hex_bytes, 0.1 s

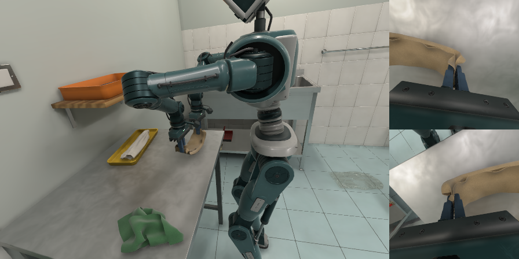R -23 443 913, -3 100 -5, -45 -6 -89, 4. L -103 444 744, 2 100 5, -43 5 -90, 6. Base. Camera 1330, -4 42 91, 99 10 0

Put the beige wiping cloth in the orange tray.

7E87FF7A680B7F27E8FA27FA8037A67FF7F27F1F75800800800
